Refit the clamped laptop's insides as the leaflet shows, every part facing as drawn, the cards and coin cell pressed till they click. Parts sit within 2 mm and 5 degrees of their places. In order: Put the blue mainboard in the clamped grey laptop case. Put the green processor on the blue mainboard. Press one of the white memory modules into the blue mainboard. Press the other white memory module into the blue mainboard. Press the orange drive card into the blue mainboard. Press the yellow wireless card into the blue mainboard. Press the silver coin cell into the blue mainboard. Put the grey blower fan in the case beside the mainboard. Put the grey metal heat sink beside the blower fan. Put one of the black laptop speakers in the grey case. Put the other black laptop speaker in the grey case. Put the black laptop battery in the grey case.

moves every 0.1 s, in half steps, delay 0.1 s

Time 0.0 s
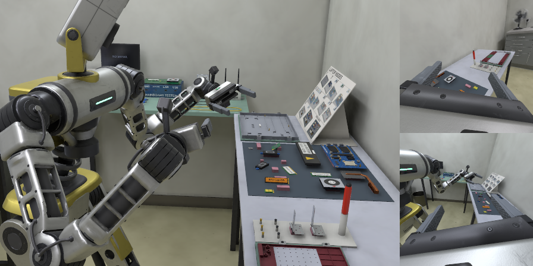C519 R489577476514508599593464490110e431624425 L534591593561507421425537446109e445629617

hold
B500500502
B500500507
B500500513
B500500520
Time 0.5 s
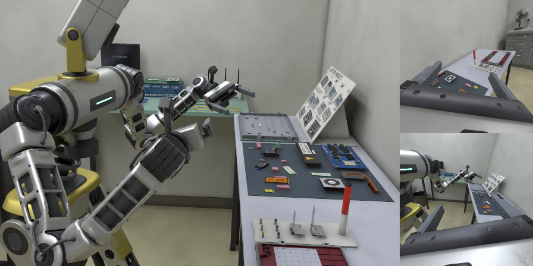C519 R490577477513508599593464491110e432624425 L533591595562507422426538445109e444629617

L499500502 B500500527
B500500534
B500500540
B500500546
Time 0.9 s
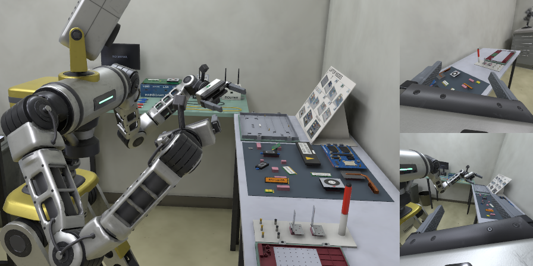C519 R493577483506508599593464497110e439624427 L527591603567507426430538439109e437629620

R501500503 B500500551
B500500556
L499500502 B500500561
B500500566
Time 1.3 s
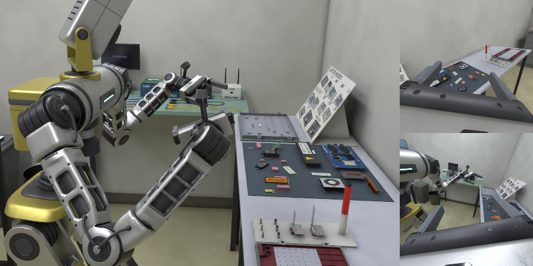C519 R499577498488508599592464514110e454624432 L512591622579507439441537428109e422629622

B500500571
B500500575
B500500577
B500500580
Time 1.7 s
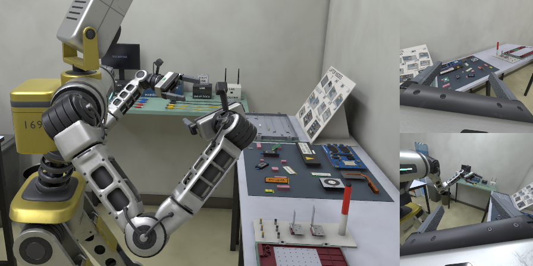C519 R503577518467508594587464533110e472624444 L488591642590507458458537417109e401629623

L500500500 B500500582
B500500584
B500500585
B500500585
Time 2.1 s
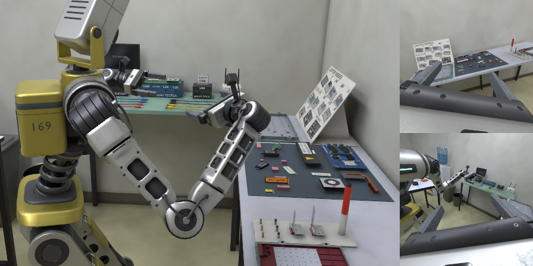C519 R501577541445508583576464554110e490624461 L456591658598507481480537409109e377629618

B500500585
B500500585
B500500584
B500500582
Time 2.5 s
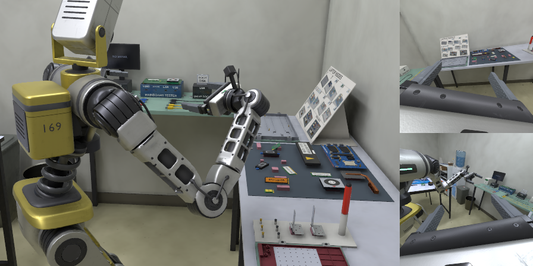C519 R494577563426508567560464571110e503624483 L421591665600507507504537407109e355629606

B500500580
B500500577
B500500574
B500500570
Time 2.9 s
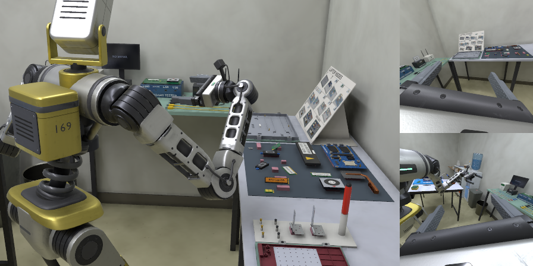C519 R482577582412508547542464584110e510624507 L387591664595507530525537411109e337629590

B500500566
B500500562
B500500557
B500500551
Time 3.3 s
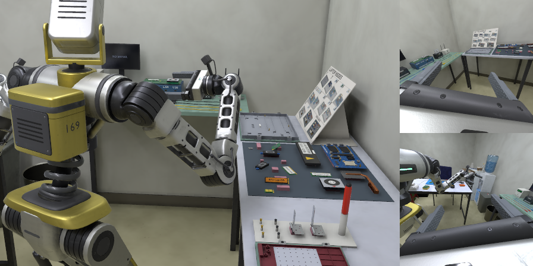C519 R470577595405508529524464590110e512624527 L361591657587507548542537417109e325629574

L502500501 B500500546
B500500540
B500500534
R503500499 B500500527
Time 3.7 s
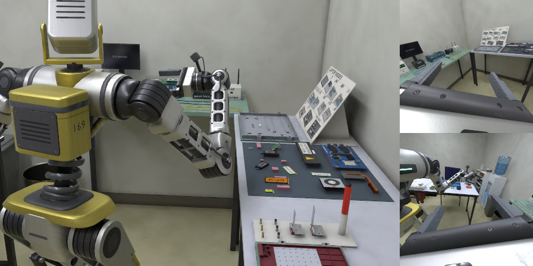C519 R460577602402508516512464593110e510624542 L344591649580507559553537424109e319629562

L502500501 B500500520
B500500513
L502500501 B500500507
B502500502
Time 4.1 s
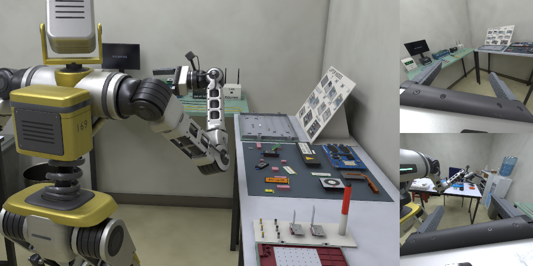C519 R456577605401508511507464593110e509624548 L337591645577507563557537427109e316629556

B508500500
L502500501 B517500500
B526500500
B534500500
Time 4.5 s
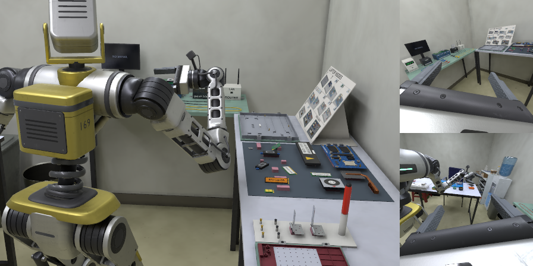C519 R457576609401508511507464593110e510624552 L339591650577507564557538427109e317629559

B542500500
B548500500
B554500500
B559500500
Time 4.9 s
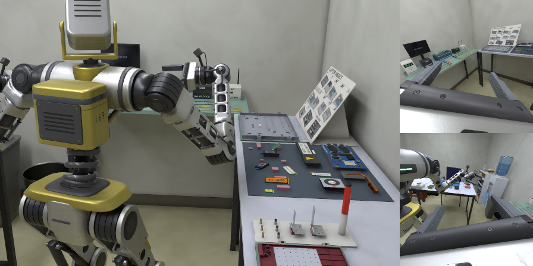C519 R462577624401508511507464593110e516624568 L344591665577507564557538427109e323629575

B564500499
B567500499
B570500500
B571500500
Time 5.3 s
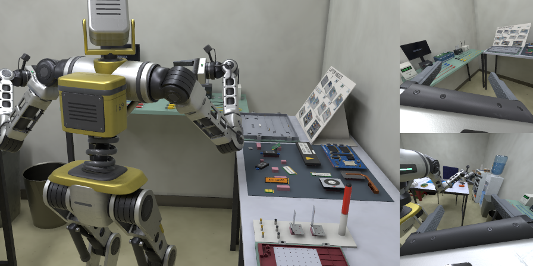C519 R472577653401508511508464593110e524624593 L354591694577507563557537427109e332629601

B571500500
B570500500
B568500500
B566500499
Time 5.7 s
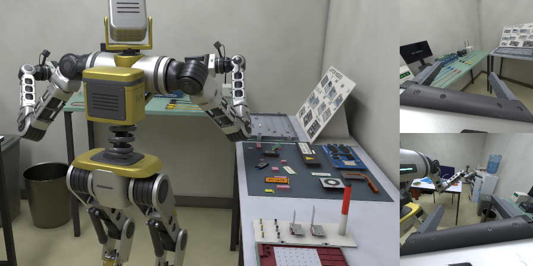C519 R482577682401508511507464593110e534624622 L364591723577507563557537427109e341629630

B562500499
B557500500
B551500500
B545500500
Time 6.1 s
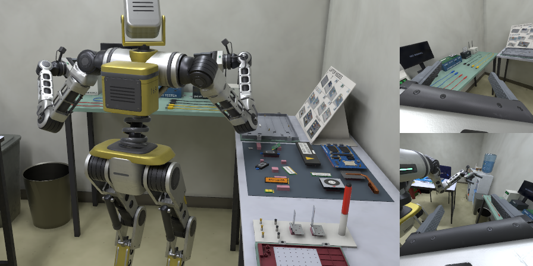C519 R490577705401508511508464593110e543624648 L372591745577507563557537427109e350629656

B538500500
B531500500
B523500500
B514500500
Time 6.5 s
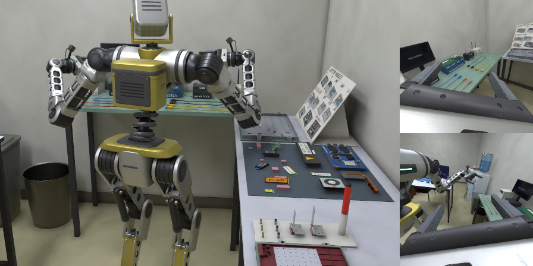C519 R496577721401508511508464593110e549624664 L377591762577507563557537427109e356629672

hold
B500500497
B499500492
B500500485
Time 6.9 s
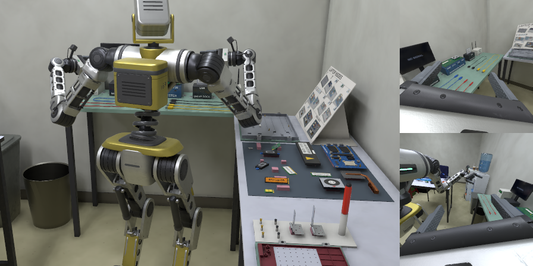C519 R497576723401508512508464593110e550624667 L379591765578507563556538426109e357629675

B501500479
R501500498 B501500473
L502500501 B500500468
B500500462
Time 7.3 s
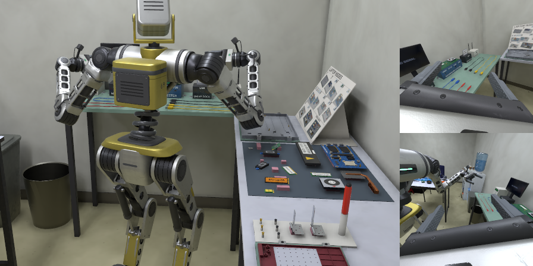C519 R503577720402508519514464592110e551624661 L387591770582507557551537423109e359629681

B500500457
B500500452
B500500447
L501500498 B500500442
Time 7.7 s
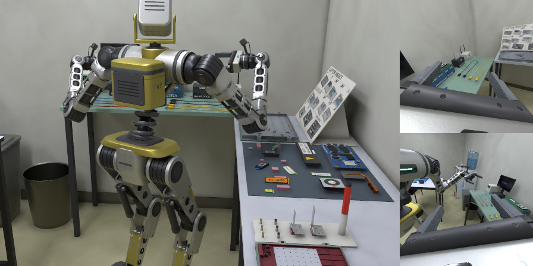C519 R511577714405508530525464590110e552624648 L402591776588507548542537417109e365629692

B500500437
R501500498 B500500433
B500500430
L502500501 B500500427
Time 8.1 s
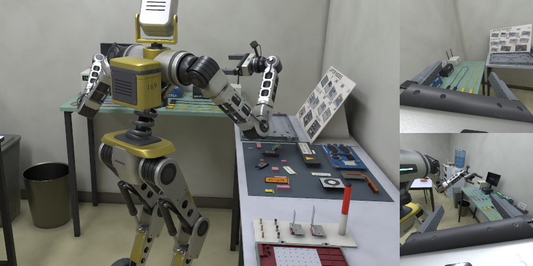C519 R525577699413508549543464583110e552624629 L432591783596507528524537410109e375629707

B500500423
B500500421
B500500419
B500500417
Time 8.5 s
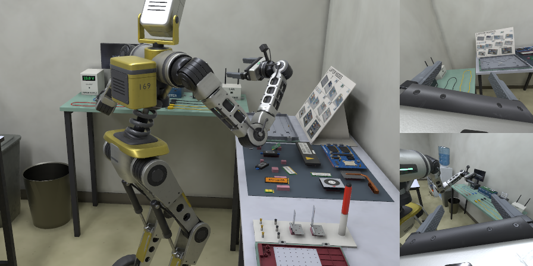C519 R534577683425508566559464572110e546624607 L461591784599507508505537407109e392629723

B500500415
B500500414
B500500413
B500500413
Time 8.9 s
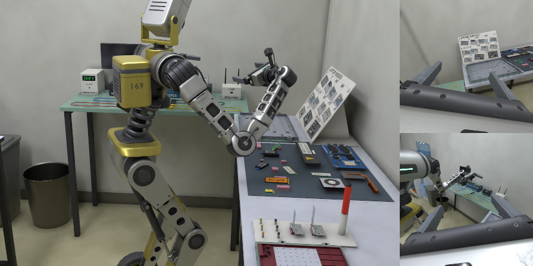C519 R542577661444508582575464555110e533624584 L496591777598507483482537409109e414629735

B500500414
B500500415
R500500500 B500500416
B500500417
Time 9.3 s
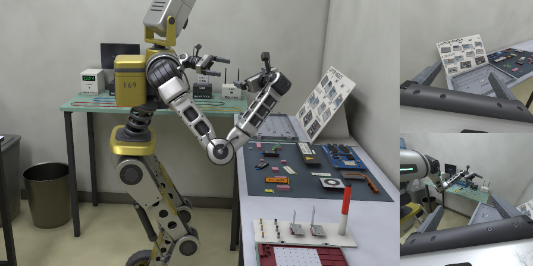C519 R543577637467508594587464534110e515624565 L529591761591507458459537417109e439629742

B500500419
B500500422
B500500425
B500500428
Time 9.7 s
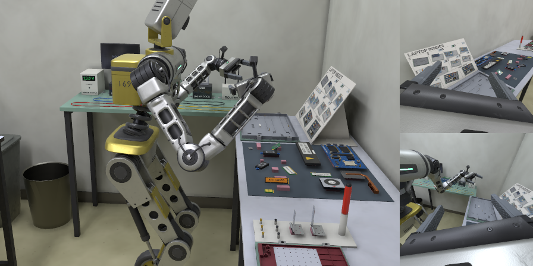C519 R539577615491508599593464512110e494624551 L555591739578507437440537429109e463629742

B500500431
B500500435
L499500502 B500500439
B500500444
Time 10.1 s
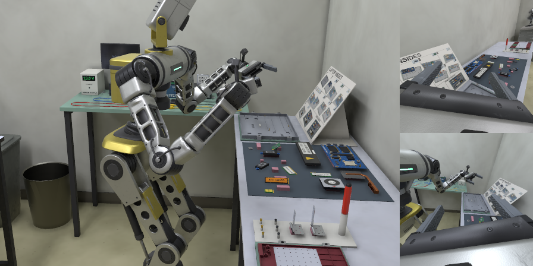C519 R530577595514508599593464490110e474624544 L574591712561507421425537445109e483629737

R502500501 B500500449
B500500454
B500500459
L499500502 B500500464
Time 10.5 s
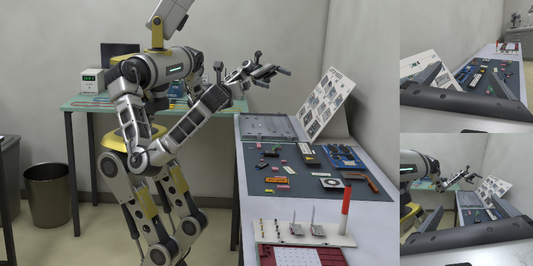C519 R522577584528508596590464476110e459624542 L583591693549507413418537457109e497629731

B500500470
B500500476
B500500482
B500500487
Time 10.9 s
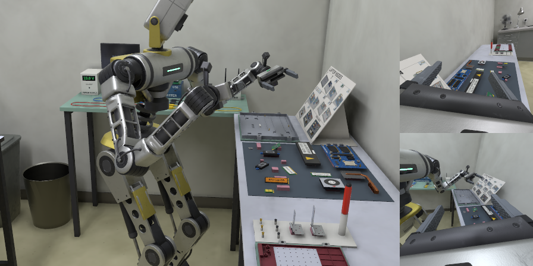C519 R517577578536508593588464469110e449624542 L587591683542507409415537463109e505629726

R502500501 L499500502
hold
hold
hold
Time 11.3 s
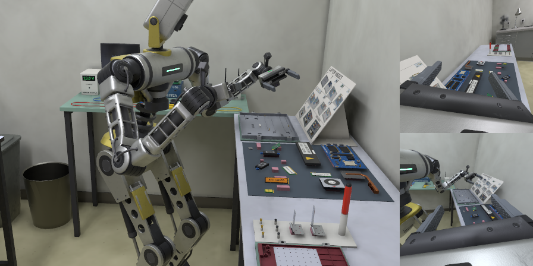C519 R516577577538508592587464467110e447623542 L587591680540507409414537465109e507629725

hold
R500504500 L500504500
R500516500e500516500 L500516500e500516500
R500532500e500534500 L500534500e500534500
R500546500e499544502 L500546500e498544499
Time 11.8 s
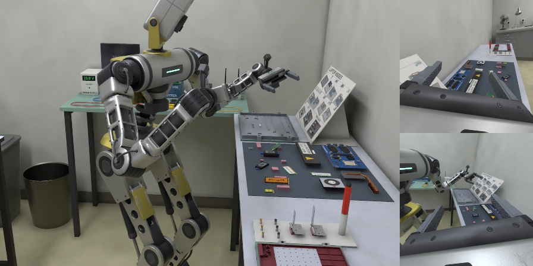C519 R516579577538508592587464467110e447625542 L587594680540507409414537465109e507630725

R500552500e495546504 L500550500e497544498
R500546500e497544501 L500546500e498542499
R500542500e500542500 L500544500e500542500
R500542500e500542500 L500542500e500542500
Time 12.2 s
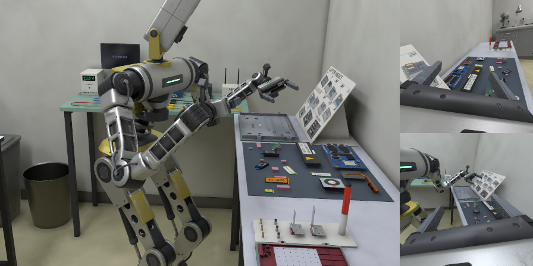C519 R516589577538508592587464467110e446634542 L587604680540507409414537465109e506640724

R500542500e500542500 L500540500e500542500
R500542500e500542500 L500540500e500542500
R500538500e501540498 L500538500e502540501
R500530500e505536496 L500530500e505538503
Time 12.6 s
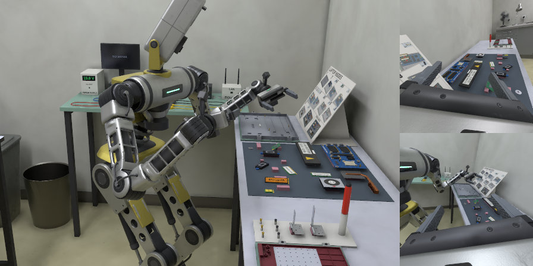C519 R516599577538508592587464467110e446644542 L587613680540507409414537465109e506649724

R500514500e506522494 L500516500e507524504
hold
R500500500
L500500500
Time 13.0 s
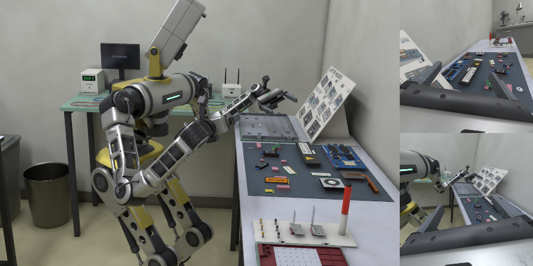C519 R516601577538508592587464467110e447648541 L587616680540507409414538465109e507654725

hold
hold
hold
L506502499500498500500
L512504496501496498500
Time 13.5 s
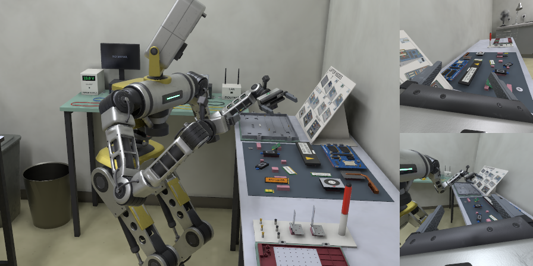C519 R516602577538508592587464467110e447648542 L587616680540507409414538465109e507654725

L518506490504496498500
L525506488505494496500
L530506486506492494500e515504488
L537508483507490493500e519504486
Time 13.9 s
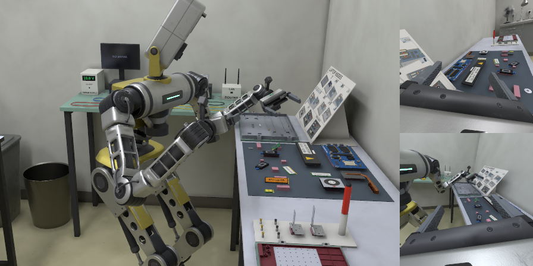C519 R516602577538508592587464467110e447648542 L592617678544508410416540463109e508654725

L542508480508488491500e520504487
L547506478509486489500e523502486
L551504476511484486500e524500485
L553502473514484483500e527500484
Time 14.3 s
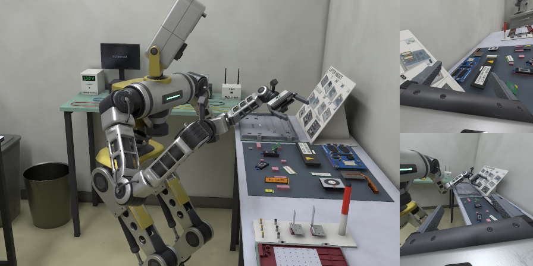C519 R516602577538508592587464467110e447648542 L600619674551510415422547459109e513655721

L556498469515482481500e531500482
L558492469517482478500e534498481
L558486466519480474500e535496480
L503504499500500500500
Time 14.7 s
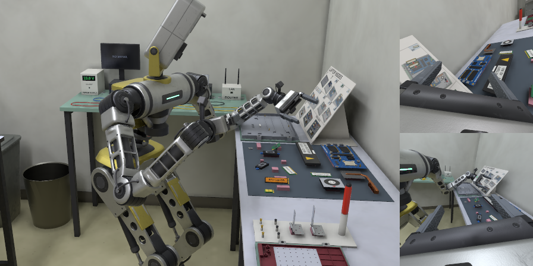C519 R516602577538508592587464467110e447648542 L609619669560511421432559456109e518655719

hold
hold
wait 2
Le497494512
L500502500e490476541
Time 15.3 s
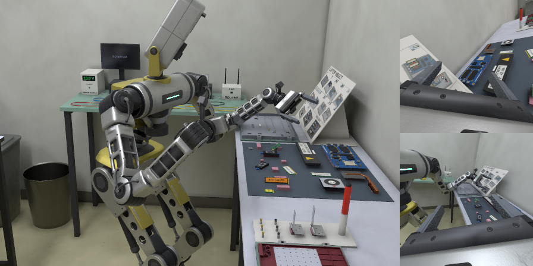C519 R516601577538508592587464467110e447648542 L609619669561511421432559456109e518655718

Le484458566
Le485448571
Le489444564
Le491442558
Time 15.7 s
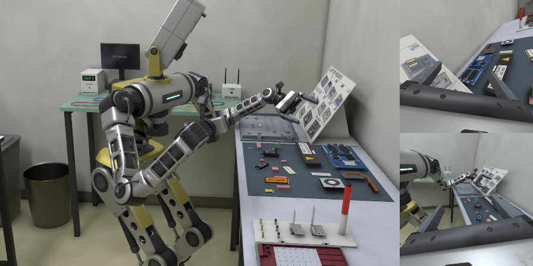C519 R516602577538508592587464467110e447648542 L610619669560511421432559456109e516647730

Le492440552
Le497440546
Le498440539
L500498500e500442533
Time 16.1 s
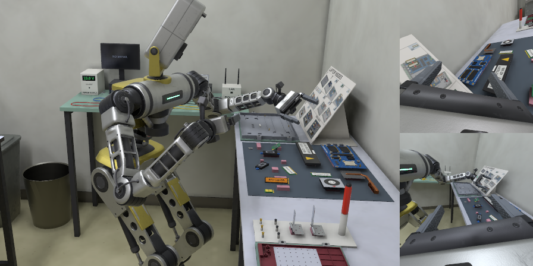C519 R516602577538508592587464467110e447649542 L610619669560511421432559456109e514635742

L500498500e501446527
Le501456520
hold
hold
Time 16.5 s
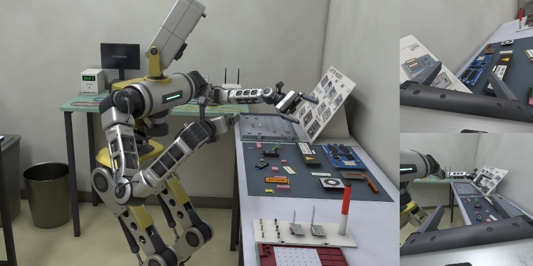C519 R516602577538508592587464467110e447648542 L610619669560511421432559456109e514623747

L500500500
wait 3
L501500498501500498500
L504500498502498497500
L507498497504498493500
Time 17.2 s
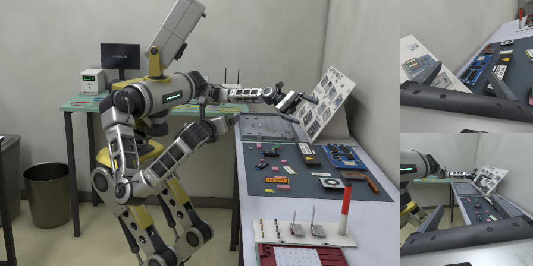C519 R516602577538508592587464467110e447648542 L610619669561511421432559456109e514623748

L509496494505498489500e508506495
L514494493507496485500e509510494
L515494491508494484500e510510492
L517490489509494479500e511510490
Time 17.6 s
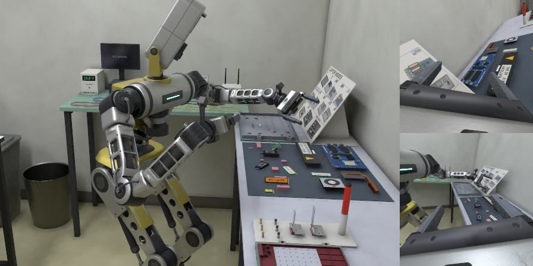C519 R516602577538508592587464467110e447649542 L612618668563509423438566457109e516623747

L518484488509494475500e514512490
L519480486511492472500e518512488
L518474480511492469500e519512486
L516468475511494464500e523512484
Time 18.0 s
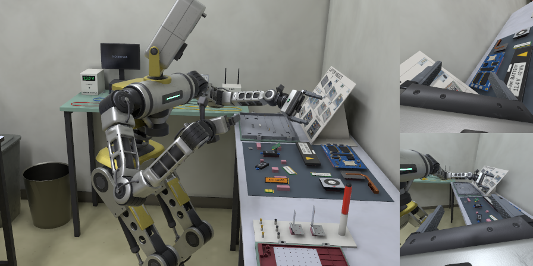C519 R516602577538508592587464467110e447649542 L616615665568503427453579460109e519626745

L515462474515494459500e524512482
L511454469514492457500e526512481
L504444464513492451500e528512480
L497436460513494447500
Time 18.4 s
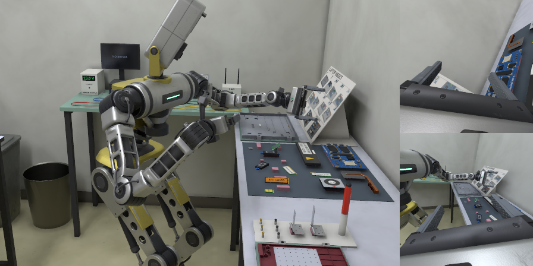C519 R516602577538508592587464467110e447648542 L619607659571490430480592466109e524628741

L489430455514496442500
L478424450513496439500
L466420447514498435500e534500474
L451418440511500431500e536496474
